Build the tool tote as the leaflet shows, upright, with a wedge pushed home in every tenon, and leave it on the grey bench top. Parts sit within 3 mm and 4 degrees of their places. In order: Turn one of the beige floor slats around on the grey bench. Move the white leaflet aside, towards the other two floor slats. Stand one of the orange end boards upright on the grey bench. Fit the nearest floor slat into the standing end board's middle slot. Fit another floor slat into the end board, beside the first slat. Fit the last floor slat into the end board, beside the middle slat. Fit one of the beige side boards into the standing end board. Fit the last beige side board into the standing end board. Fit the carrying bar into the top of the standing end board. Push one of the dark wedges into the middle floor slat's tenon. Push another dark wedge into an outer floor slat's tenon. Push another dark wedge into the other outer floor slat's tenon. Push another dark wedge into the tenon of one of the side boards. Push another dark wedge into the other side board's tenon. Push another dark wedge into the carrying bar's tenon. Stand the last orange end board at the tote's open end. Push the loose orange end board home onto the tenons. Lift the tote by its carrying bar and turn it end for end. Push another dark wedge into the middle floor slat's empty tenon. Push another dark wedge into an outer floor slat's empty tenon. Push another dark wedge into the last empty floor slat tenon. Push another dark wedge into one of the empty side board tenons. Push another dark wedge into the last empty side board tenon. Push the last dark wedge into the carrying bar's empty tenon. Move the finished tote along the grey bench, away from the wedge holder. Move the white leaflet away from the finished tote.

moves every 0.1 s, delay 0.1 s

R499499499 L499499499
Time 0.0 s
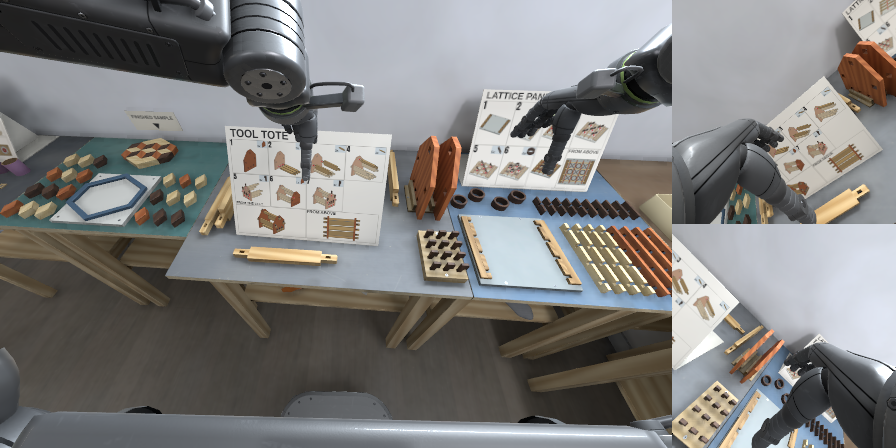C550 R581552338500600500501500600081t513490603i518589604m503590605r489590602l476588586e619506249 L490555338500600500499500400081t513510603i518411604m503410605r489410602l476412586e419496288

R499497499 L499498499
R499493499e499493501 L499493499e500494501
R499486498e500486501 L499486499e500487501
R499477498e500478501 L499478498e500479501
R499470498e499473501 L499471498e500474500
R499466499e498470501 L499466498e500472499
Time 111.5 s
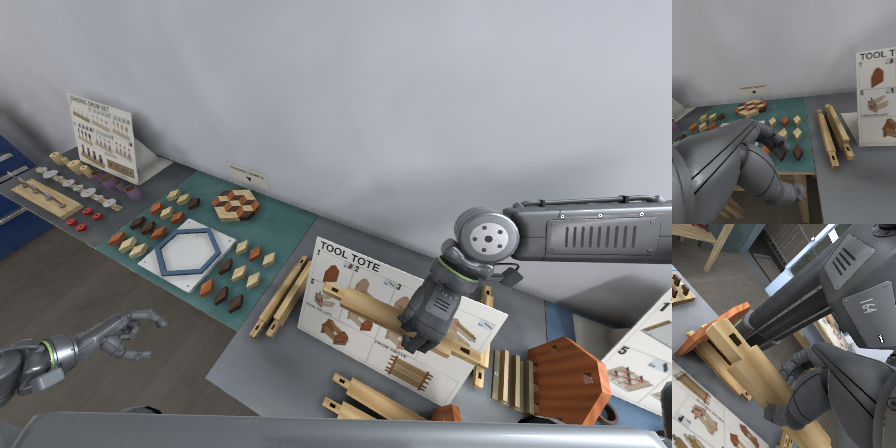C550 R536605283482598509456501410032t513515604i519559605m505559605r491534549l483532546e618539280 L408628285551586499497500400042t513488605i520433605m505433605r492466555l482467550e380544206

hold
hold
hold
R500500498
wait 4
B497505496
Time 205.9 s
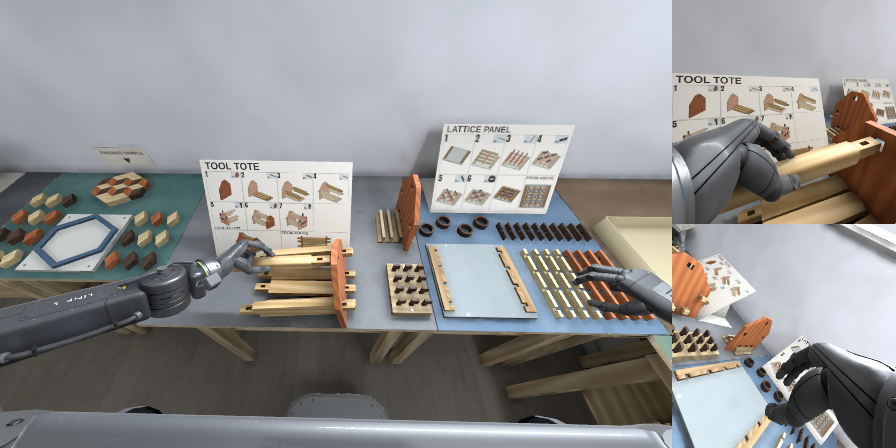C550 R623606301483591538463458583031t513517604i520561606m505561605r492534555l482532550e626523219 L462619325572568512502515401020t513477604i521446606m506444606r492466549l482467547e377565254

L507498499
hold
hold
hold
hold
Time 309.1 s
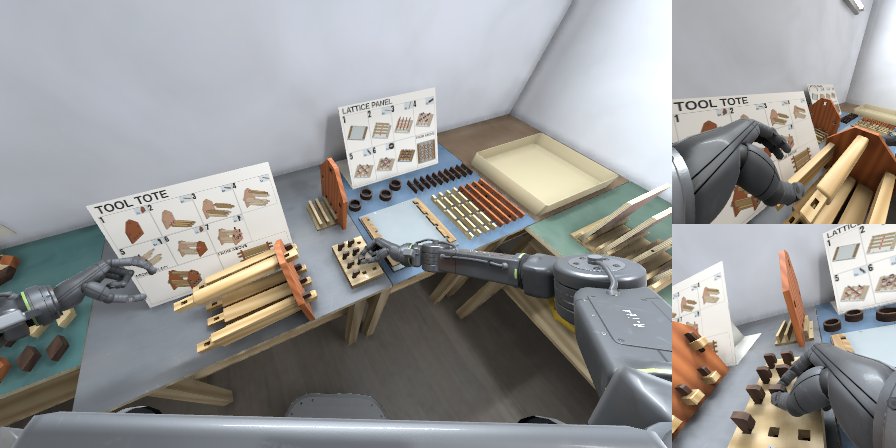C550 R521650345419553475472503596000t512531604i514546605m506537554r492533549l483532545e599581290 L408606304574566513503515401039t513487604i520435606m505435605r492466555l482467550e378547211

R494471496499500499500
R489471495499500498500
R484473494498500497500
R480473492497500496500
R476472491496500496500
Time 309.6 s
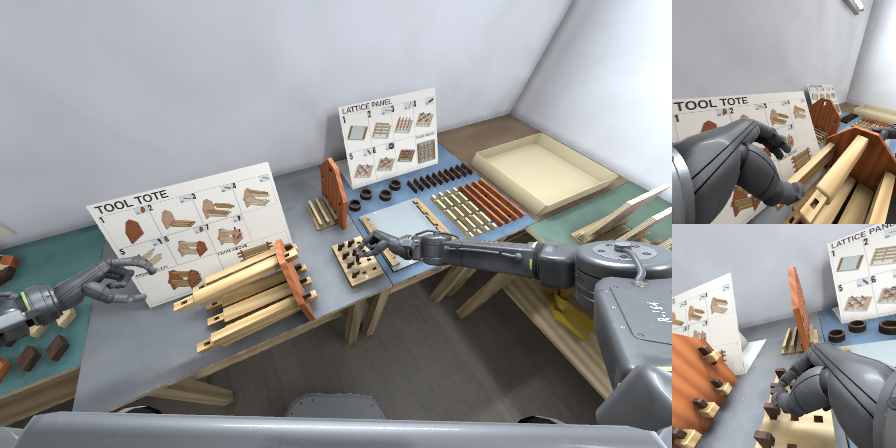C550 R518640344420554474472505596000t512531604i514546605m506537554r492533549l483532545e603573291 L408606304574566513503515401039t513487604i520435606m505435605r492466555l482467550e378547211

R469466489495500495500
R462460486494500494500
R456454484493500493500
R453452482492500492500
R451451481492500491500
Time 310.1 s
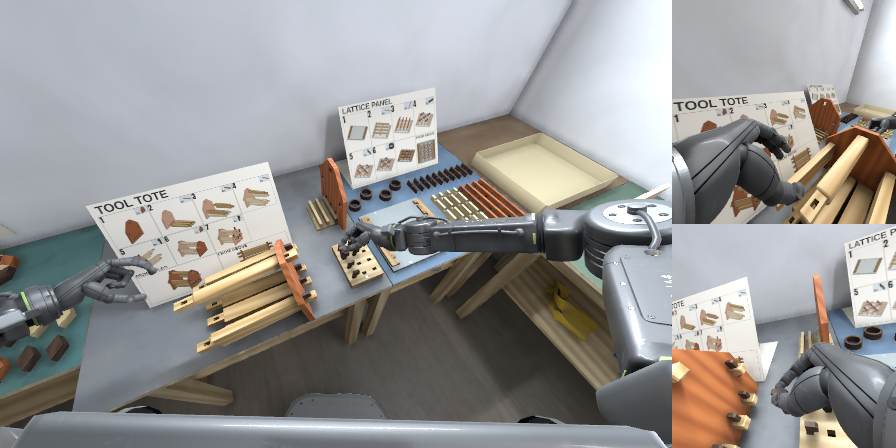C550 R505626340424558471473513595000t512531604i514546605m506537554r492533549l483532545e599558299 L408606304574566513503515401039t513487604i520435606m505435605r492466555l482467550e378547211

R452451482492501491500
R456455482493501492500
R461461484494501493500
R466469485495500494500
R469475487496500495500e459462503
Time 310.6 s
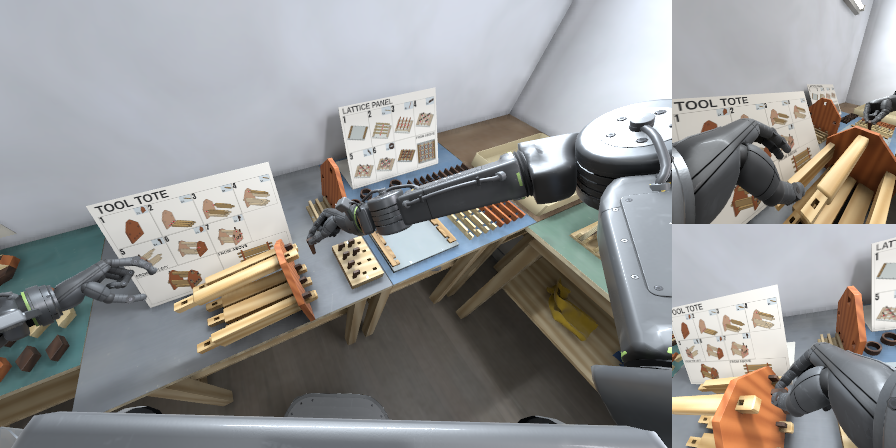C550 R485606332431563465477527594000t512531604i514546605m506537554r492533549l483532545e579529308 L408606304574566513503515401039t513487604i520435606m505435605r492466555l482467550e378547211

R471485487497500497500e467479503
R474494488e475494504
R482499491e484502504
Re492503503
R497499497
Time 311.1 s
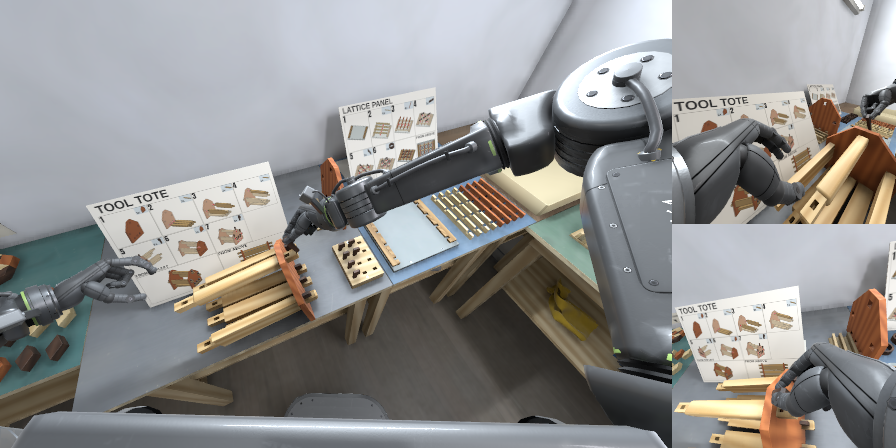C550 R475601328433565463478531593000t511531604i514546605m506537554r492533549l483532545e570524309 L408606304574566513503515401039t513487604i520435606m505435605r492466555l482467550e378547211

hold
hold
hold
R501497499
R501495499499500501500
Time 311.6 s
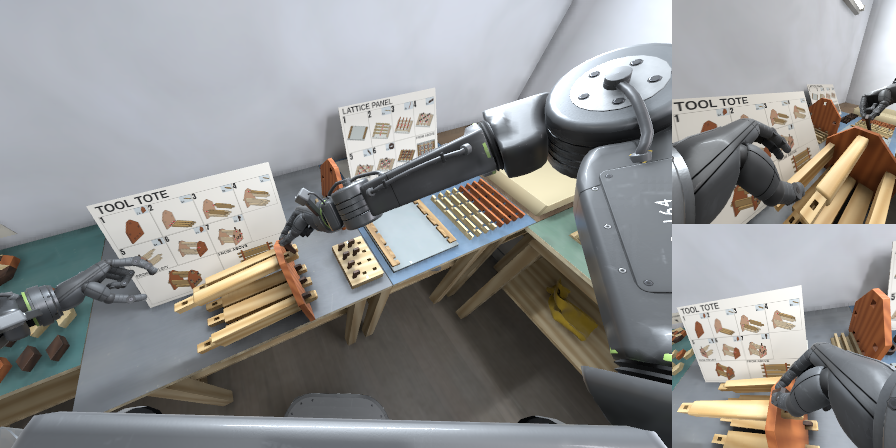C550 R474602328433564463478531593000t512531604i514546605m506537554r492533549l483532545e569525309 L408606304574566513503515401039t513487604i520435606m505435605r492466555l482467550e378547211

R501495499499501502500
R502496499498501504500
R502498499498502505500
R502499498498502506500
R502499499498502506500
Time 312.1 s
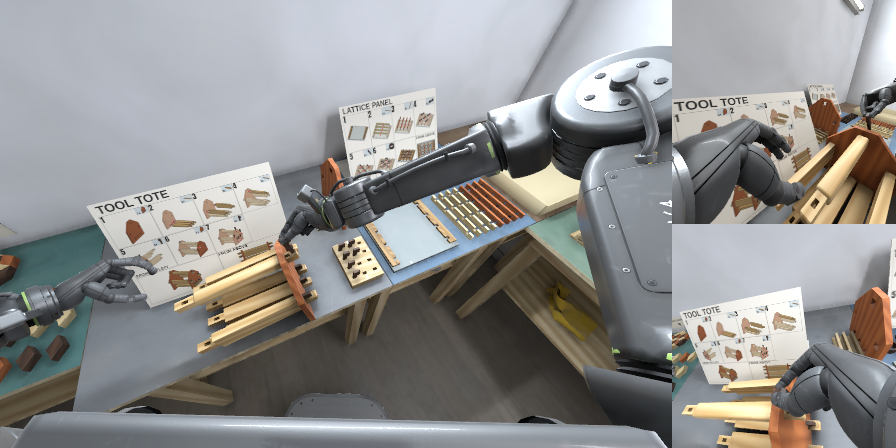C550 R474600328431562462478532592000t512531604i514546605m506537554r492533549l483532545e571526309 L408606304574566513503515401039t513487604i520435606m505435605r492466555l482467550e378547211

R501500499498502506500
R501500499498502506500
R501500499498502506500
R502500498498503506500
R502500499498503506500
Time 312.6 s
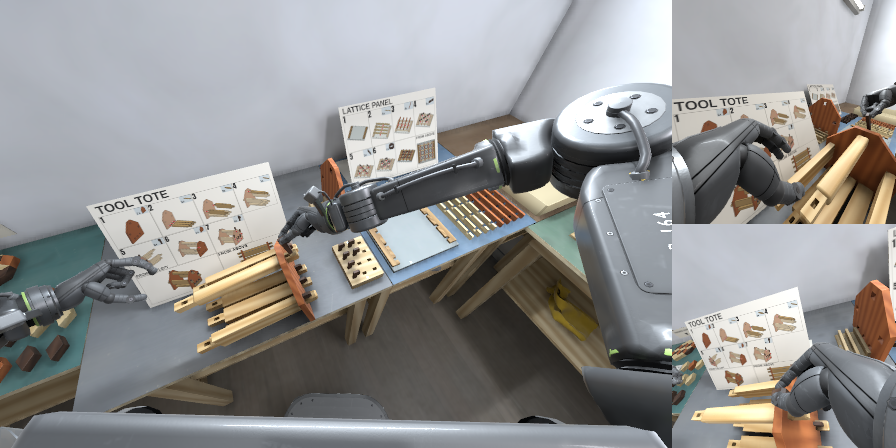C550 R473600328425555463478533592000t512531604i514546605m506537554r492533549l483532545e576533310 L408606304574566513503515401039t513487604i520435606m505435605r492466555l482467550e378547211

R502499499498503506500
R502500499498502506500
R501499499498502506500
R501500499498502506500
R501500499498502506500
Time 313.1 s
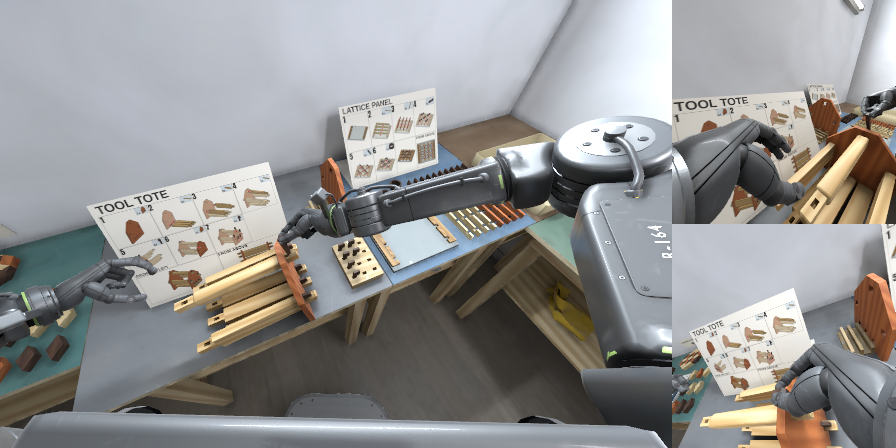C550 R473600328419547464479534592000t512531604i514546605m506537554r492533549l483532545e582543309 L408606304574566513503515401039t513487604i520435606m505435605r492466555l482467550e378547211

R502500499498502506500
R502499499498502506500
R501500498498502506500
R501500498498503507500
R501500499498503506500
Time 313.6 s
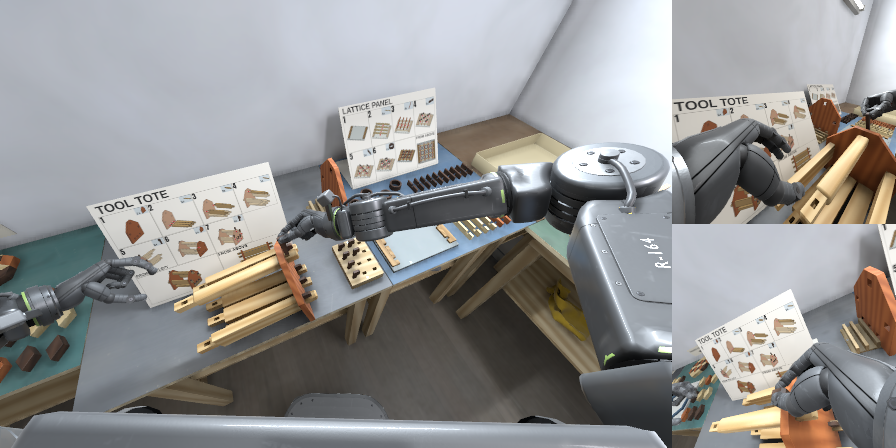C550 R473600328415540465479535591000t512531604i514546605m506537554r492533549l483532545e584548308 L408606304574566513503515401039t513487604i520435606m505435605r492466555l482467550e378547211

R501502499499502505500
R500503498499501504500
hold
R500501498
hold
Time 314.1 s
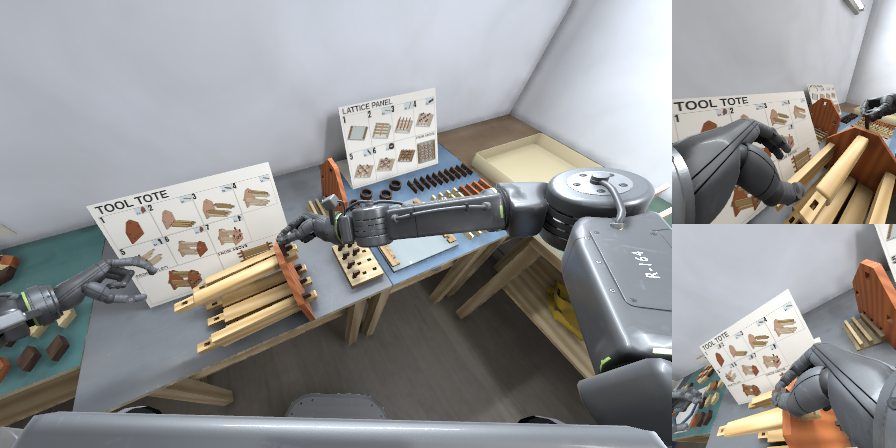C550 R473601328412533466479536591000t511531604i514546605m506537554r492533549l483532545e586556306 L408606304574566513503515401039t513487604i520435606m505435605r492466555l482467550e378547211

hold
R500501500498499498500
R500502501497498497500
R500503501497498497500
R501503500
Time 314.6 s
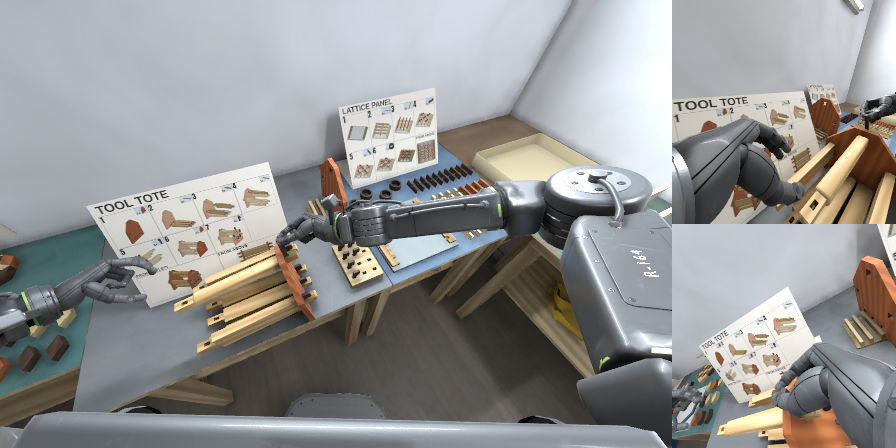C550 R473601328413534465478538590000t511531604i514546605m506537554r492533549l483532545e585554307 L408606304574566513503515401039t513487604i520435606m505435605r492466555l482467550e378547211

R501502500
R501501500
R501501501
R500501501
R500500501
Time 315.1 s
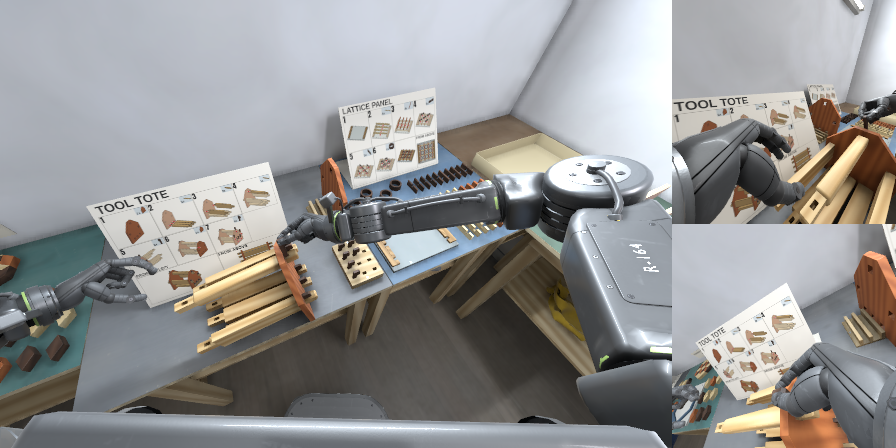C550 R473602328414535463478539589000t511531604i514546605m506537554r492533549l483532545e584552308 L408606304574566513503515401039t513487604i520435606m505435605r492466555l482467550e378547211

R500500501
R501500499503500501500
R502501496506499502500
R504501493511498505500
R505502491515498507500
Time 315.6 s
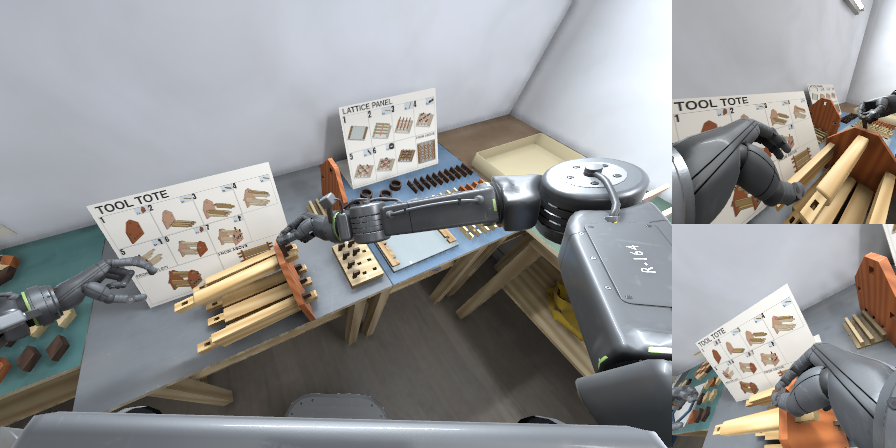C550 R473603329413535464477536590000t512531604i514546605m506537554r492533549l483532545e585556307 L408606304574566513503515401039t513487604i520435606m505435605r492466555l482467550e378547211

R506503490518498508500
R506504490518498508500
R505503492514498506500
R503502495
hold
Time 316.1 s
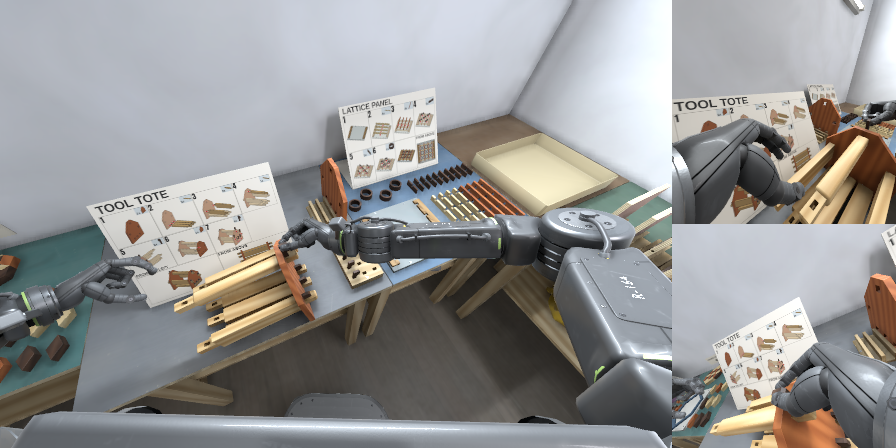C550 R474604326411534468472515595000t512531604i514546605m506537554r492533549l483532545e590570301 L408606304574566513503515401039t513487604i520435606m505435605r492466555l482467550e378547211

hold
hold
hold
R501499499501500500500m500500507r500501506l500501504
Rt503522491i504479490m500500505r500501504l500501502
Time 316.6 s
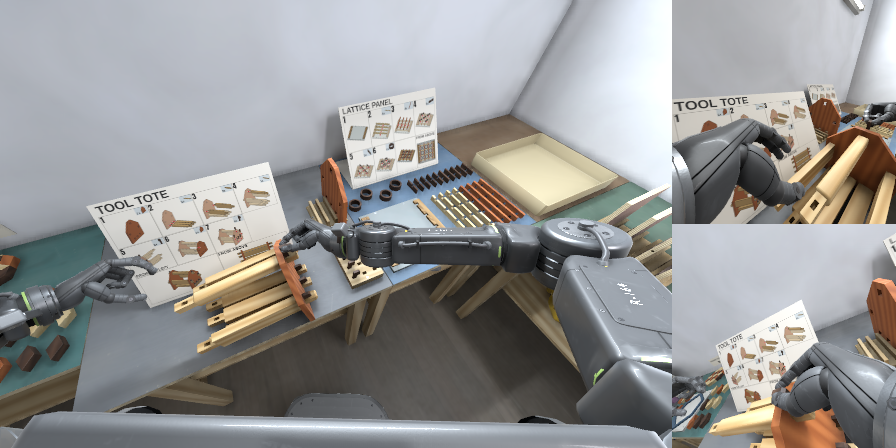C550 R474604325411534469471511595000t511531604i514546605m506537555r492533549l483532545e591572300 L408606304574566513503515401039t513487604i520435606m505435605r492466555l482467550e378547211

R500500498502499499500t505531484i506471482m500500501r500502500l500501500
Rr500500498
R500500498502499498500i506471482r500500498l500500498
Rm500500497r500500498l500500498
R500501498502499498500
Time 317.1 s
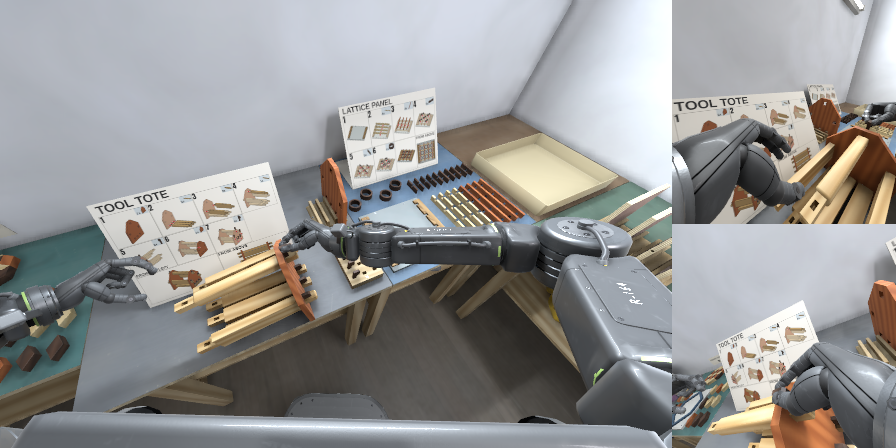C550 R474604325412535469471510595000t511532604i514545605m506536557r492534551l482533546e591572300 L408606304574566513503515401039t513487604i520435606m505435605r492466555l482467550e378547211

R500503499
R501506499m500501498r500501498l500501499
R502510499
R502514500500500502500
R503515500499500503500
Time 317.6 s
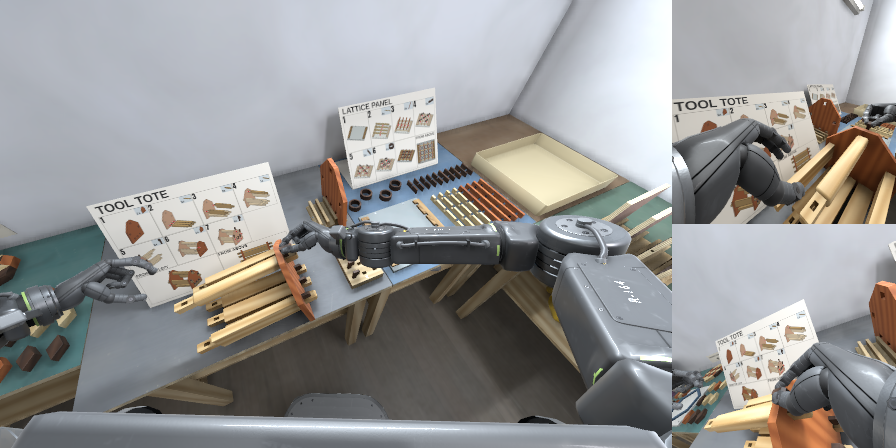C550 R474606325413537469470509595000t511532604i514545605m506537554r492535548l482534544e590572300 L408606304574566513503515401039t513487604i520435606m505435605r492466555l482467550e378547211

R502512500t506530484m500500499r499501499l500501499
hold
hold
hold
Rt503523489i504477488
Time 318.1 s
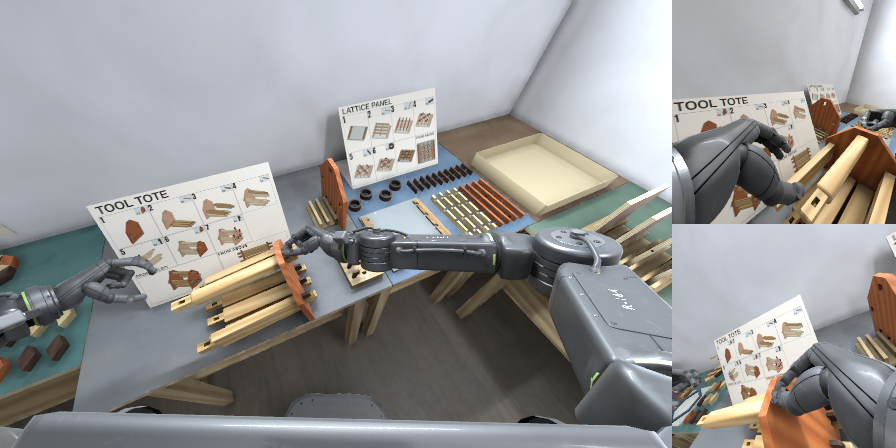C550 R475609326412535468470509595000t512532604i514545605m506538553r491536547l482535543e590576299 L408606304574566513503515401039t513487604i520435606m505435605r492466555l482467550e378547211

Rt501508497i501492497
Rt500499500i500501500
Rt500499500i500501500
Rt500499500i500502500
Rt500498500i500502500
Rt499495500i499505500m500500502r500499501l500500501
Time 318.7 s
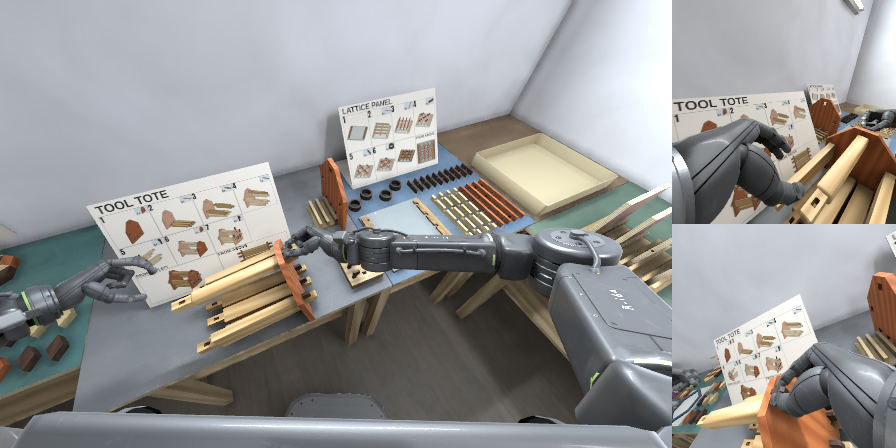C550 R475610326412535468470509595000t513530604i514548605m506538553r491536547l482535543e590576298 L408606304574566513503515401039t513487604i520435606m505435605r492466555l482467550e378547211

Rt500493500i499506500r500500503l500500502
Rt500493500m500499506r500499504l500499503
Rt500493501m500499503l501498505
R502498498t500494501m500498504r500498504
R507494500m500499503r500499504l500500502
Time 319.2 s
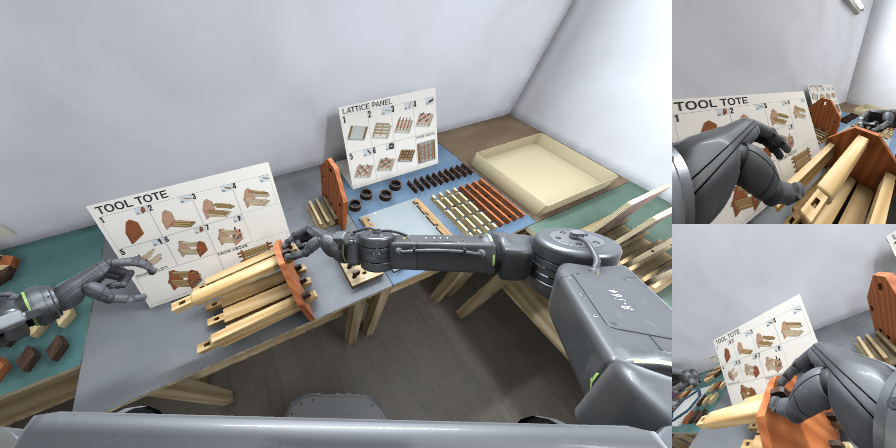C550 R475610326412535468470509595007t512525604i513554605m506537557r491535551l482534546e591576298 L408606304574566513503515401039t513487604i520435606m505435605r492466555l482467550e378547211

R514490503r500499503l500500501
R520486506t501500500l500500501
R524483508t501503500m499500502r500500501
R525482507500500501500
R526482508t500503500m500501501
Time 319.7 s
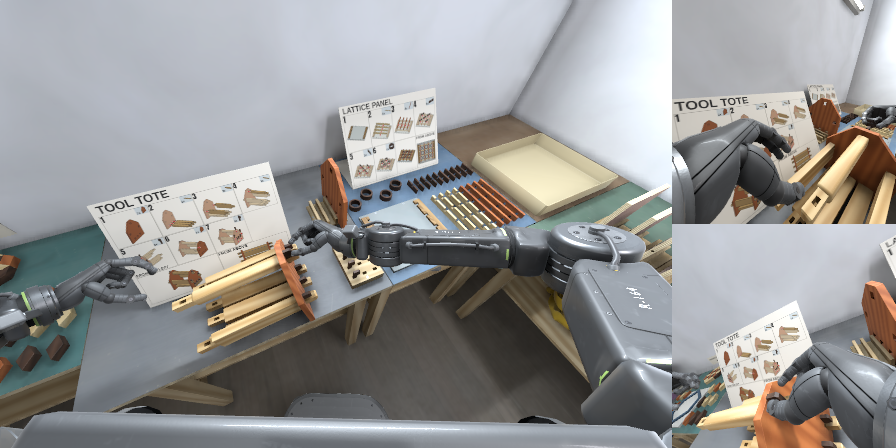C550 R480606327412535469470509595010t513522605i513554605m506535560r491534555l482533549e595572298 L408606304574566513503515401039t513487604i520435606m505435605r492466555l482467550e378547211

R525482507m500501501
R522484506
R516488504
hold
hold
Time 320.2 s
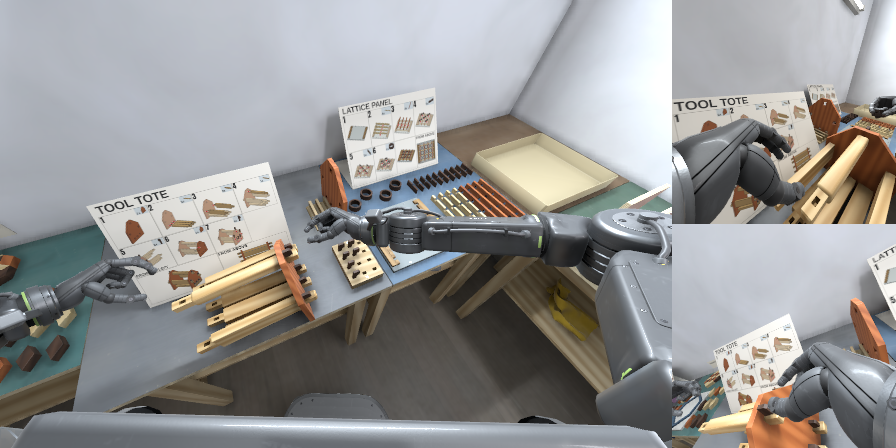C550 R489600331411534469470509595008t513525605i513554606m505536562r491534555l482533549e601563296 L408606304574566513503515401039t513487604i520435606m505435605r492466555l482467550e378547211

hold
hold
hold
R501495499e499494501 L501494499e500496500
R501487499e499486501 L501486499e500488500
R501477499e499477501 L501477499e500478500
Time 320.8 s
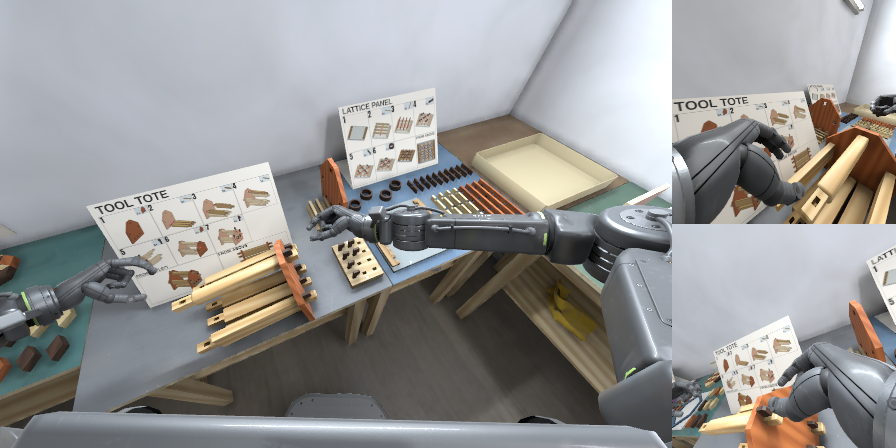C550 R489599331412534469470509595008t513525605i513554606m505536562r491534555l482533549e602562296 L408606304574566513503515401039t513487604i520435606m505435605r492466555l482467550e378547211

R501470498e500470501 L501469499e500471500
R501466498e500467501 L501465498e500468499
R501466498e500467501 L501466498e500469500
R501470499e500470500 L501470499e500471501
R501477499e499477500 L501477499e499475503
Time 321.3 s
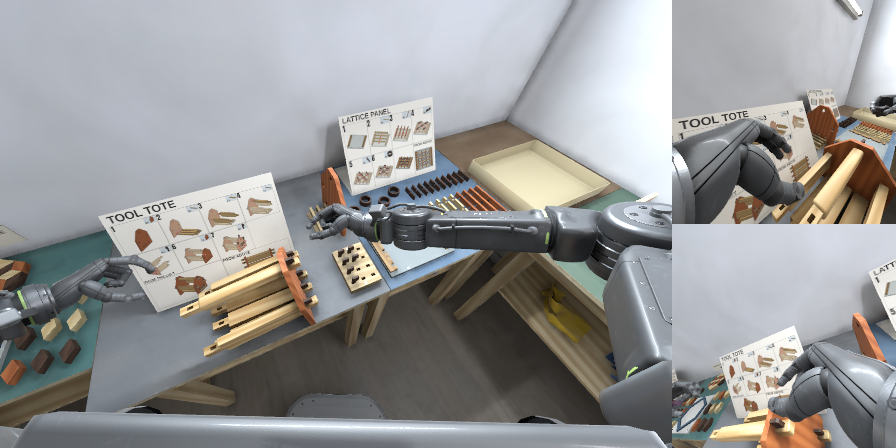C550 R489598331412534469470509595008t513525605i513554606m505536562r491534555l482533549e602560296 L408605304574566513503515401039t513487604i520435606m505435605r492466555l482467550e378546211

hold
hold
hold
hold
B501499501
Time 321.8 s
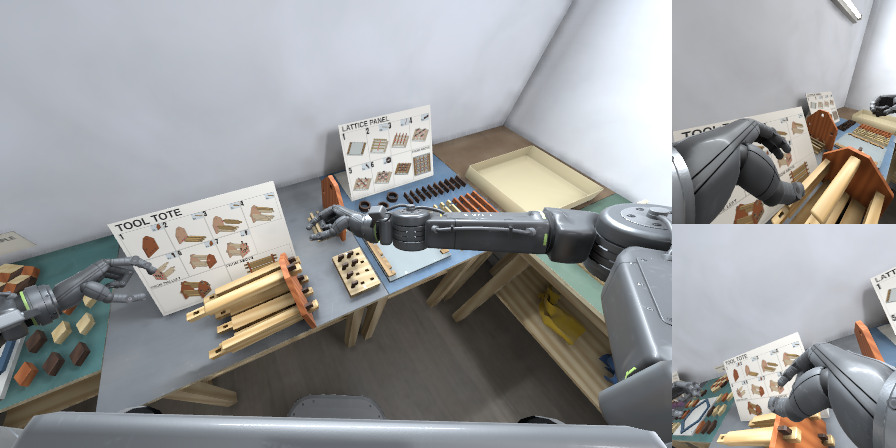C550 R489599331412534468470509595008t513525605i513554606m505536562r491534555l482533549e602561296 L408606304574566513503515401039t513487604i520435606m505435605r492466555l482467550e378547211

B504494506
B510485514
B517476524
B523467533
B528459541
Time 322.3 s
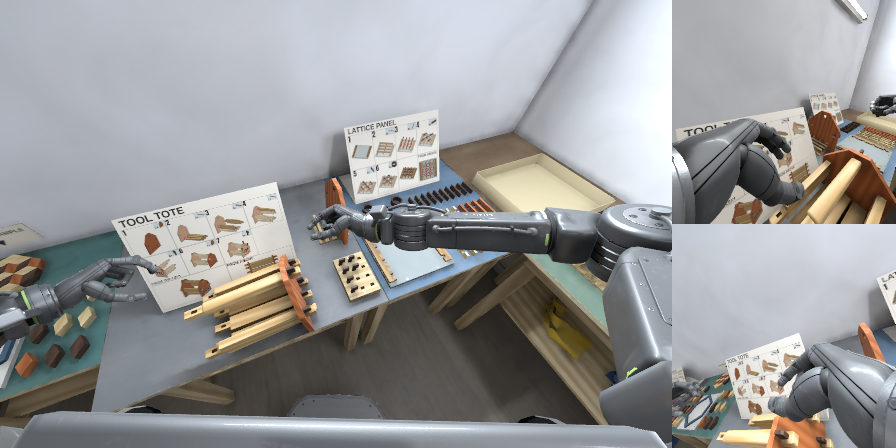C550 R490598331412535469470509595008t513525605i513554606m505536562r491534555l482533549e603561295 L409606305575565513503516401039t513487604i520435606m505435605r492466555l482467550e378546213

B533453547
B537450551
B538448554
B538447554
B537449552
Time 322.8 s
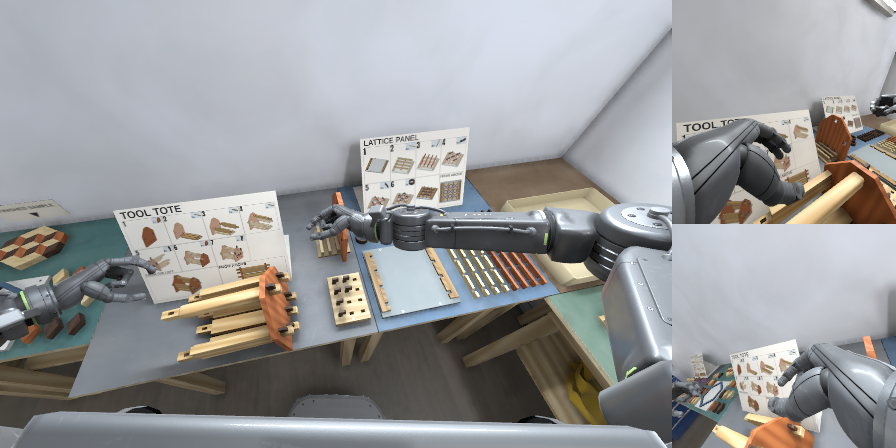C550 R489599331412534468470509595008t513525605i513554606m505536562r491534555l482533549e601561296 L408606304574566513503515401039t513487604i520435606m505435605r492466555l482467550e378547211

B534453549
B530458544
B525464536
B519472527
B513481518
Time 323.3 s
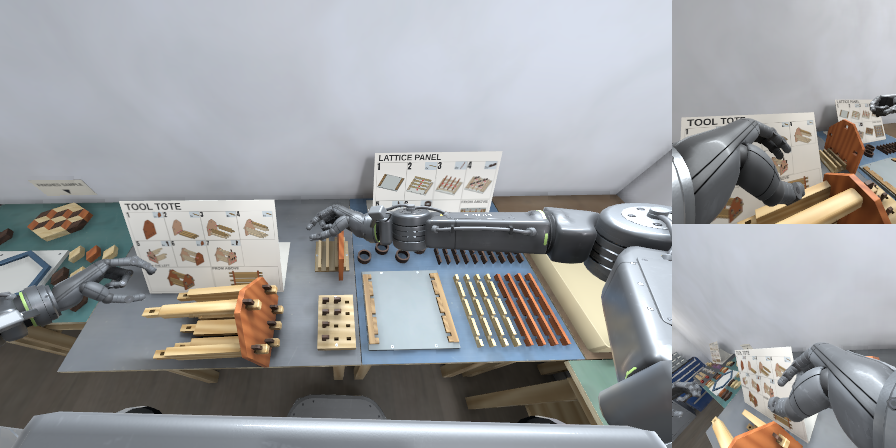C551 R489599331411534468470509595008t513525605i513554606m505536562r491534555l482533549e600561294 L408606304574566513503515401039t513487604i520435606m505435605r492466555l482467550e375546210

B506491509
hold
hold
hold
hold
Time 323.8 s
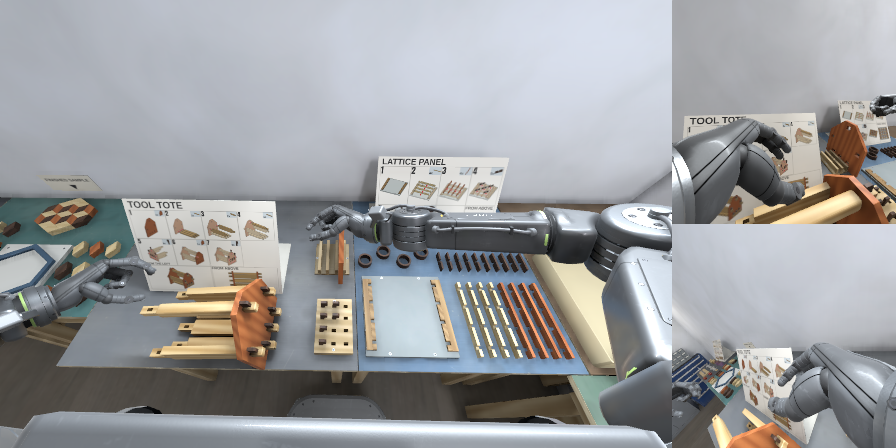C550 R489598331412535469470509595008t513525605i513554606m505536562r491534555l482533549e602561296 L408606304574566513503516401039t513487604i520435606m505435605r492466555l482467550e379546211

hold
hold
L502499499
hold
hold
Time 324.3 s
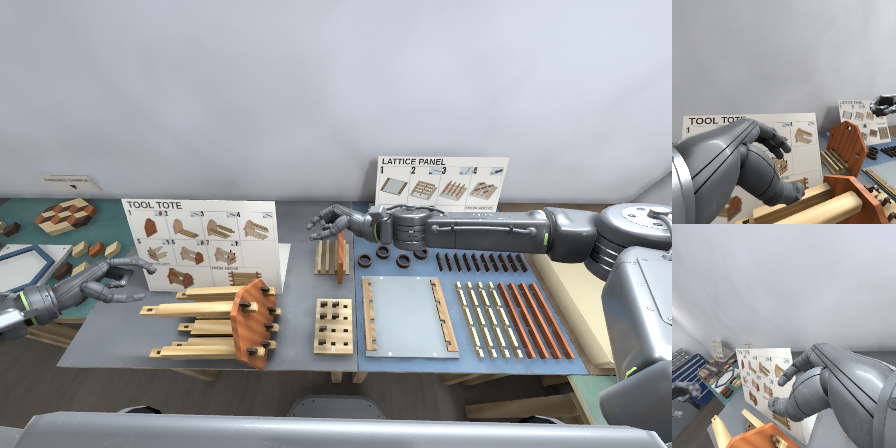C550 R489599331412534468470509595008t513525605i513554606m505536562r491534555l482533549e601561296 L408606304574566513503515401039t513487604i520435606m505435605r492466555l482467550e378546211

hold
hold
hold
L508499506500504502500i500501500
L516499514500508504500t500493499i500504499m500503499
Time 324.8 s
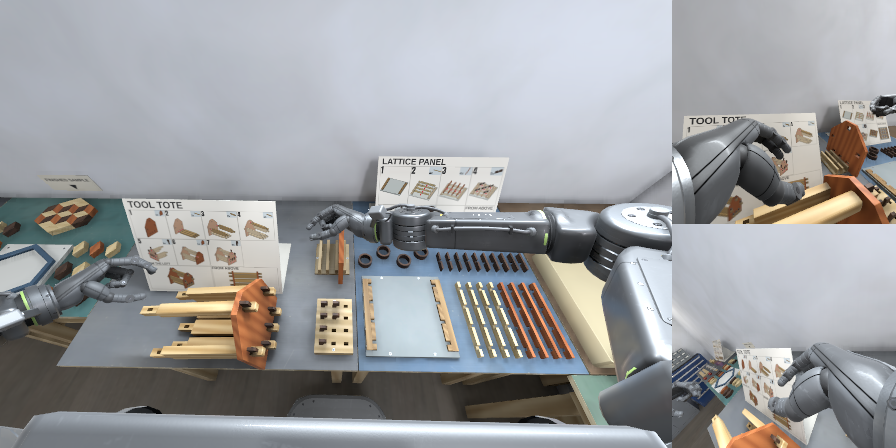C550 R489599331412534468470509595008t513525605i513554606m505536562r491534555l482533549e602561296 L408606304574566513503515401039t513487604i520435606m505435605r492466555l482467550e378546211

L526498525499513507500t500498500i500503500m500502500
L534498533499517510500t500494499i500504499m500503499
L539498538500519511500t501486498i499508499m500507499r500500498l500499498
L542498540501521512500t500499500i500501500m500501500r499500500l501500500
L543498541502521512500t500504501i500497501m500499501l500500501
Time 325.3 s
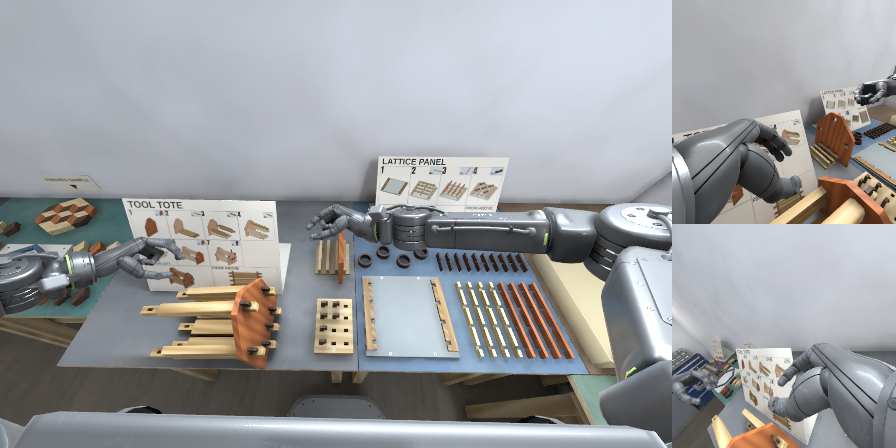C550 R489599331412534469470509595008t513525605i513554606m505536562r491534555l482533549e602561296 L421606317566575495478513403021t513475603i519443605m505441604r492466554l482467549e374546231

L544498541502521512500r500500501l500500501
L544498541503521512500
L544497541504521512500
L544497540505521512500
L544498540505521511500e521507566
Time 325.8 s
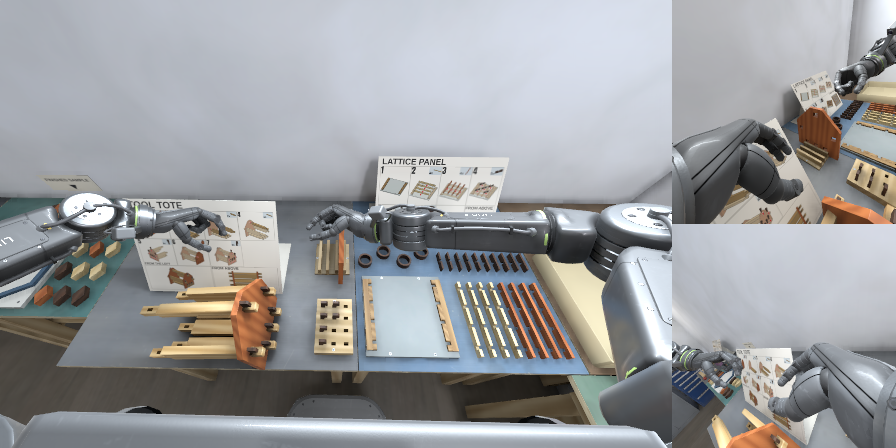C550 R489599331412534469470509595008t513525605i513554606m505536562r491534555l482533549e602561296 L435606332551584481451511414032t513483604i520438606m505438605r492466555l482467550e375551252

L545498539506521511500e526504565
L545498538507521511500e532501566
L547498535508521511500
L549498532508521510500
L552500527509521509500
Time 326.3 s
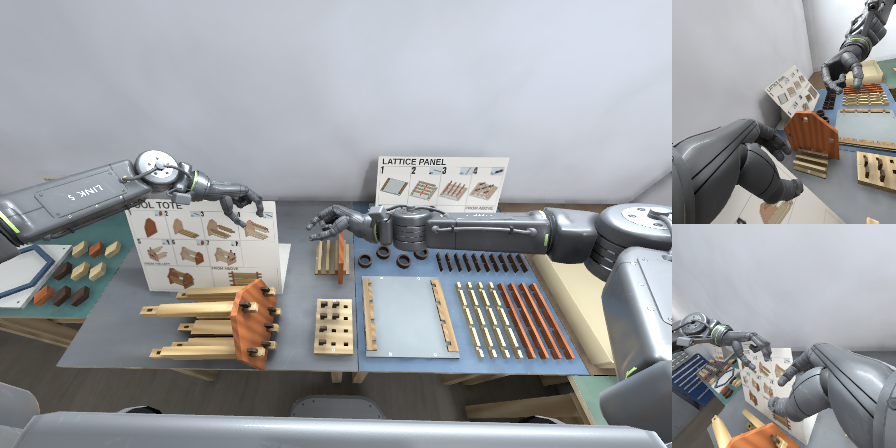C551 R489599330412534469470509595008t513525605i513554606m505536562r491534555l482533549e602561296 L452606348531592476426507433032t513483604i520438606m505438605r492466555l482467550e385553278

L554500523509522509500
L556501518510522508500
L557502514510521508500
L558502510511521507500
L558502506511521506500
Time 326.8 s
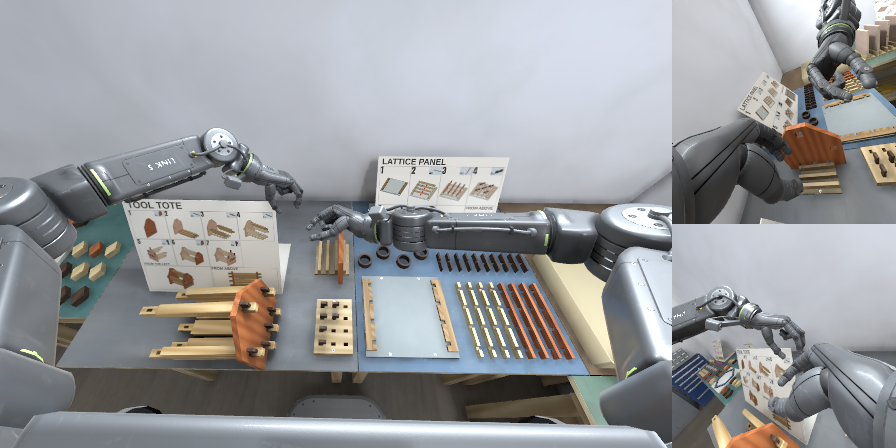C551 R489599330412534469470509595008t513525605i513554606m505536562r491534555l482533549e602561295 L474607357513597480409504460032t513483604i520438606m505438605r492466555l482467550e401553297

L558503505511521505500
L558503504511521504500
L557505504512521504500
L554507504512520503500
L542514503509516502500
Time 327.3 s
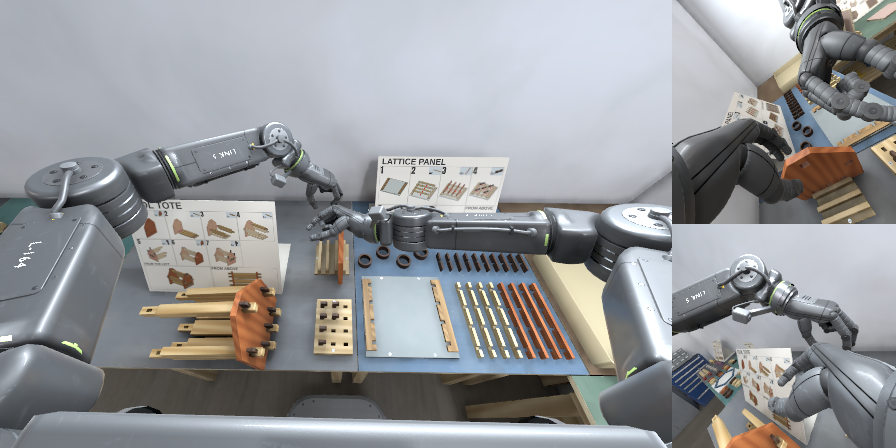C551 R489599330412534469470509595008t513525605i513554606m505536562r491534555l482533549e601561295 L496609360502600493401501489032t513483604i520438606m505438605r492466555l482467550e420554308

L528519501506510501500
L514516499
hold
L501503499
hold
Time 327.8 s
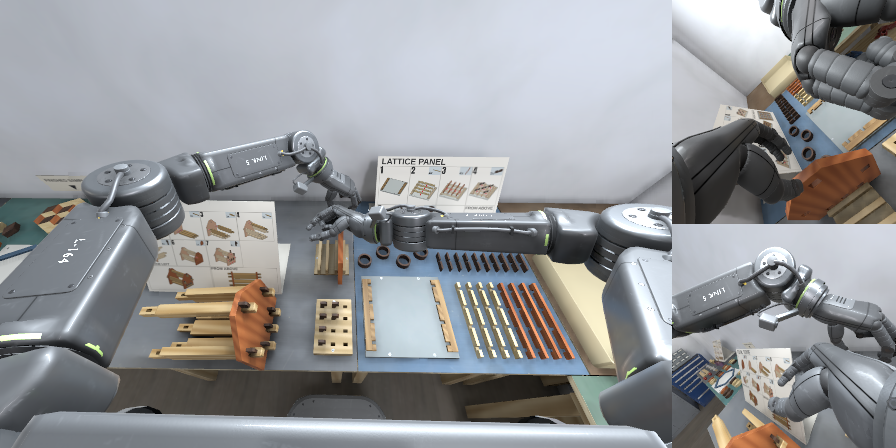C551 R489599330411534468470509595008t513525605i513554606m505536562r491534555l482533549e601561295 L506614361500600500400500501032t513483604i520438606m505438605r492466555l482467550e431557311

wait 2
L500499498
L500500498
L499507498
L499515499
L500520499
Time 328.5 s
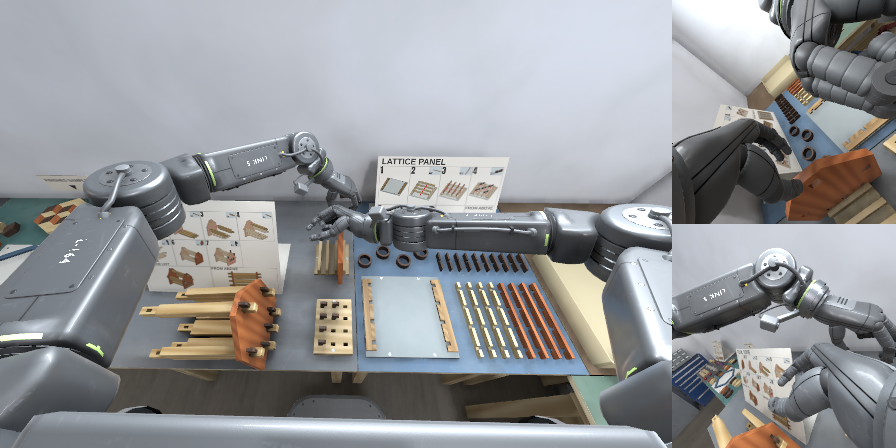C551 R489599330411534468470509595008t513525605i513554606m505536562r491534555l482533549e601561295 L506615361500600500400500501032t513483604i520438606m505438605r492466555l482467550e432558311

L500522499
L500520499
L499518498
L499511498
L499506498
